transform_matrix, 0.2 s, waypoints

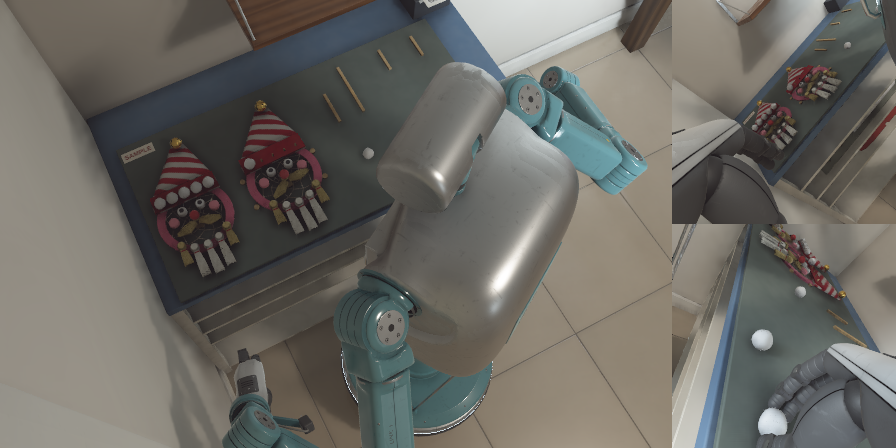R 99 -468 28, 1 0 -100, 87 50 1, 22, tips 15 27 124, 24 64 125, 6 64 125. L 179 409 281, 0 0 -100, -77 64 0, 96, tips 15 12 123, 21 -106 124, 4 -106 125. Base. Camera -78 497 1553, 23 -32 -92, -84 -55 -2
right matrix: -0.497 0.868 0.006 0.099 0.868 0.497 0.004 -0.468 0.001 0.007 -1.000 0.028; gripper: 0.022; thumb: 0.015 0.027 0.124; index: 0.024 0.064 0.125; middle: 0.006 0.064 0.125
left matrix: -0.642 -0.767 -0.001 0.179 -0.767 0.642 0.001 0.409 0.000 0.001 -1.000 0.281; gripper: 0.096; thumb: 0.015 0.012 0.123; index: 0.021 -0.106 0.124; middle: 0.004 -0.106 0.125
base: 0.000 0.000 0.000

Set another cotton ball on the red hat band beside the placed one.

right matrix: -0.509 0.861 0.002 0.099 0.861 0.509 0.000 -0.467 0.000 0.002 -1.000 0.030; gripper: 0.007; thumb: 0.016 0.034 0.123; index: 0.023 0.062 0.125; middle: 0.006 0.063 0.125
left matrix: -0.641 -0.767 -0.001 0.180 -0.767 0.641 0.001 0.410 0.000 0.001 -1.000 0.281
base: 0.001 0.000 0.000
